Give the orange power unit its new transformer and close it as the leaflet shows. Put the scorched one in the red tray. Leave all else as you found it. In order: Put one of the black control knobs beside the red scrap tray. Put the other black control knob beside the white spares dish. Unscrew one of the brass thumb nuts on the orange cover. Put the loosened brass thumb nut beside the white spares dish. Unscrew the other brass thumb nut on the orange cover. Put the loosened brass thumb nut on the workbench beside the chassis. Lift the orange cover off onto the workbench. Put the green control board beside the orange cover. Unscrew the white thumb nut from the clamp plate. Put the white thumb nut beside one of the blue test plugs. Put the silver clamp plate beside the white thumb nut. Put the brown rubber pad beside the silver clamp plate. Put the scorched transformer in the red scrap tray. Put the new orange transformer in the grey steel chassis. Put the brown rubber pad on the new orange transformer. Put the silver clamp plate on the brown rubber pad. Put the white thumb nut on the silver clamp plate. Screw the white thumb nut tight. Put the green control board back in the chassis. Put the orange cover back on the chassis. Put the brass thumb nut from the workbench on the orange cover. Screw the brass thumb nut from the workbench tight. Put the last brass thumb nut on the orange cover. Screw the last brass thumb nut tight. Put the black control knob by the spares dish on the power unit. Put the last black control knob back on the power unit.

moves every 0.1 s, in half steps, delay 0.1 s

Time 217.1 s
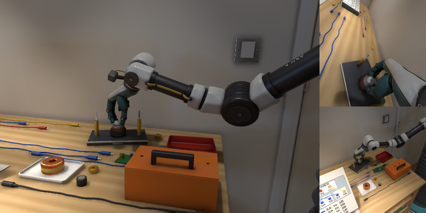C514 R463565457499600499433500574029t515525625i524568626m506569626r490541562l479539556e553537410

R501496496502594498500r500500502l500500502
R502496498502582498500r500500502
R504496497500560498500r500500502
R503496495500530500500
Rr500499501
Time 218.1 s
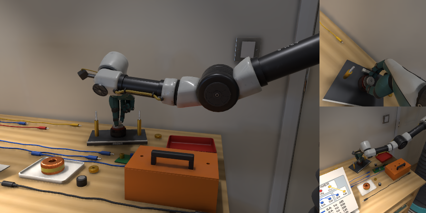C514 R463565457499600500506500600026t515526625i524567626m507567626r490540566l479539560e535524397

R504496497500494500500t500503499i500498499m500497499
R504496497500486500500t500509497i499495498m499494497r500500499l500500499
R504496497500460500500t501517495i498492497m499491496r500500497l500500497
R504494497500430500500t501520494i498490497m499490496l501500497
R504494497500404500500t501518494r500500497
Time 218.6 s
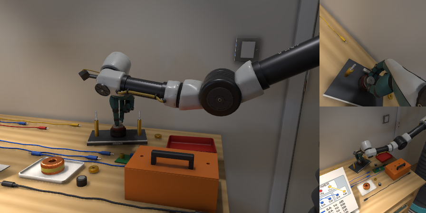C514 R463565457500600500494500600019t516530624i524563625m506564626r490540565l479539559e538528398

R504494497500388500500m500491496r500500497l501501498
R504494497500380500500l501500498
R502494500500378500500i499489497r500500497l500500498
R502494498500384502500t500517495l500500498
R502494498498394502500r500501497l500500498
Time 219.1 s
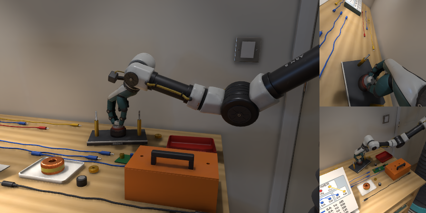C514 R463565457501600500418501557018t516530624i524563625m506563625r490540561l479540555e556536413

R502494498498402502500
R502494498498414502500t500518494i498490497r500501498l500501498
R504494499500422500500
R504494499500430500500
R504494497500452500500r499501499l500501499
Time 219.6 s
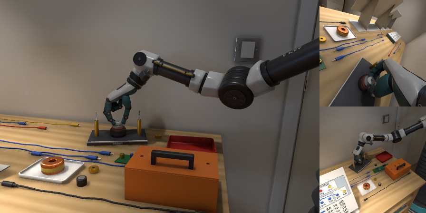C514 R463565457500600500402500481018t515530624i524563625m506563625r490541557l479541552e554526422

hold
hold
R504494497m500492497r500502499
hold
Rt500509498i499495499m500496499r500501500
R504494497500504502500t500501500i500499500m500499500r500499500
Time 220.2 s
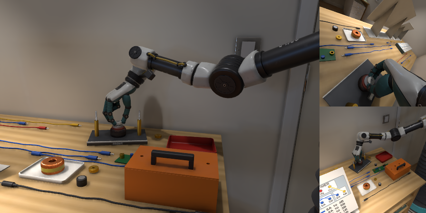C514 R463565457500600500408500461018t515530624i524563625m506563625r490543556l478542551e549519421

R504494497500520500500t500498500i500502500m500502500
R504496497500546500500t500496500i500504500m500504500r500499500
R504496497500568500500m500504499
R503496495500582502500
R501496496500588502500i500502500m500501500r500499504l500499501
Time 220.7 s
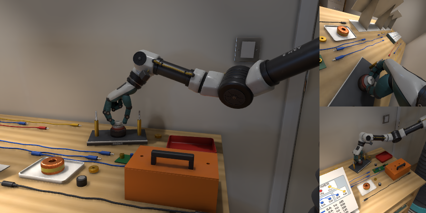C514 R464565457500600500400500494027t515525625i524567626m506568625r490542556l478542551e555527422

R501496494500596500500l501498505
R499496496500604500500r500499507l500499504
R499496496500614500500l500499503
R502496498500620500500r500500504l500500502
R502496498500620500500r500500502
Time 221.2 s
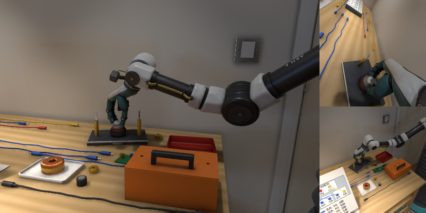C514 R463565457500600500430500571029t515525625i524569626m506568625r490540563l478540556e555537412

R501496496502606500500r500500502l500500502
R501496496502590498500
R503496495500578498500l500500502
R504496497500552498500
Rl501500501
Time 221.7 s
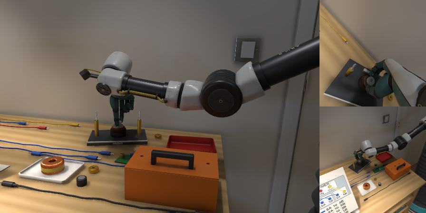C514 R463565457499600500502500600029t515525625i524569626m506568625r490540566l478540558e538527398

hold
hold
R504494497500498500500t500506500i500494500m501495500
R503494495500496500500
R504496497500494500500t500506500i500493500m500495500
R502496498500488500500t500503499i499497499m500498499
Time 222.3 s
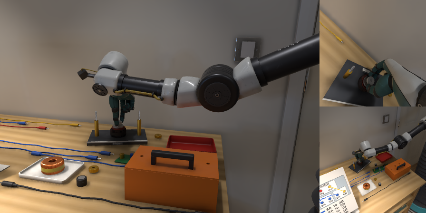C514 R463565457500600500506500600022t515528625i524565626m507565626r490540566l479540559e535524397

R502496498500464500500t500510497i499494498m499495498r500500498l500500499
R504496497500438500500t501517495i498491497m500492497r500500497l500500497
R504496497500414500500t501518494i498490497m500491496
R504496497500396500500t501519494i498489496m500491496r500500497l501501498
R504496497500384502500r500500497l501501498
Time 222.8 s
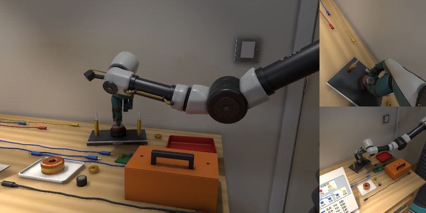C514 R463565457500600500469500595018t515530624i524564626m506564625r490540563l479540557e544533402

R502496498500378502500l501501498
R502494498500380500500r500500497l500500498
R502494498500390500500
R502494498498400502500r500501497l500500498
R502494498498412502500
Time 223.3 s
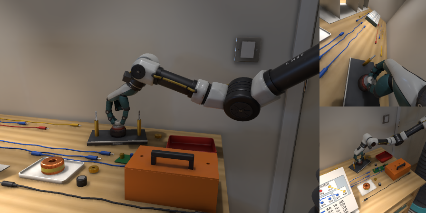C514 R463565457501600501404501528018t515530624i524563625m506563625r490540559l479541554e558534418

R504494497498420500500
R504494499500424500500i499490497r499501499l500501499
R504494497500444500500
R503494495500472502500
Rr500501499
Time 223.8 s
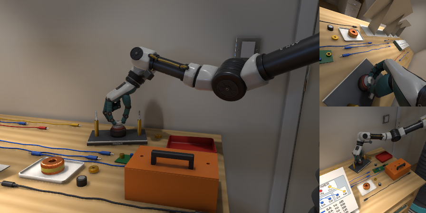C514 R463565457500600500407500464018t515530624i524563625m506563625r490542557l478542552e550520421

hold
R503494495500500500500t501515496i498492498m500493498r500501499l500500499
Rt501513496m500494498
hold
Rt500509498i499495499m500496499
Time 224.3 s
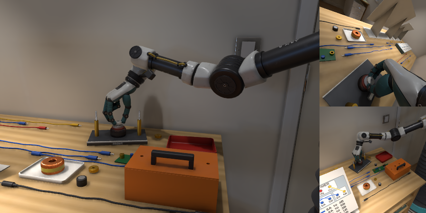C514 R463565457500600500408500461019t515529624i524563626m506563625r490543556l478542551e549519421

R504496497500502500500t500502500i500499500m500499500
R504496497500514500500t500499500i500502500m500502500
R504496497500538500500t500497500i500504500m500504500
R504496497500562500500t500497500i500505500m500504500
R504496497500578500500
R501496496500588502500r500499504l501498502
